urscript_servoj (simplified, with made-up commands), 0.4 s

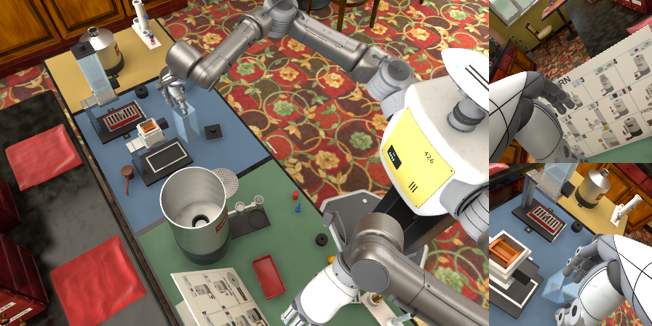R joints 91 69 -80 90 81 -96 109, 710 -402 240, -6 22 -97, 34 -91 -23, 48, tips 13 19 134, 28 83 135, 6 83 135, -11 43 71. L joints 118 81 -92 110 -95 86 -102, 562 279 334, 0 0 -100, -89 -45 0, 72, tips 11 -7 134, 25 -95 135, 7 -95 135, -11 -43 71. Torso joints 595. Base. Camera 715 363 1076, -15 -51 -85, -96 28 0
right: servoj([1.5847, 1.1996, -1.3992, 1.5783, 1.4090, -1.6794, 1.8988])
right: rq_move(137)
right: set_thumb([0.013, 0.019, 0.134])
right: set_index([0.028, 0.083, 0.135])
right: set_middle([0.006, 0.083, 0.135])
right: set_ring([-0.011, 0.043, 0.071])
left: servoj([2.0614, 1.4099, -1.6063, 1.9162, -1.6600, 1.5021, -1.7769])
left: rq_move(78)
left: set_thumb([0.011, -0.007, 0.134])
left: set_index([0.025, -0.095, 0.135])
left: set_middle([0.007, -0.095, 0.135])
left: set_ring([-0.011, -0.043, 0.071])
set_torso([0.595])
set_base([0.000, 0.000, 0.0000])

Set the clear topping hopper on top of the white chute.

right: servoj([1.4797, 1.4447, -1.4291, 1.8700, 1.1426, -1.4209, 2.0023])
right: rq_move(74)
right: set_thumb([0.011, 0.005, 0.134])
right: set_index([0.025, 0.096, 0.136])
right: set_middle([0.006, 0.096, 0.136])
right: set_ring([-0.011, 0.044, 0.071])
left: servoj([2.0616, 1.4080, -1.6065, 1.9131, -1.6602, 1.5027, -1.7787])
set_torso([0.594])
set_base([0.000, 0.000, 0.0005])
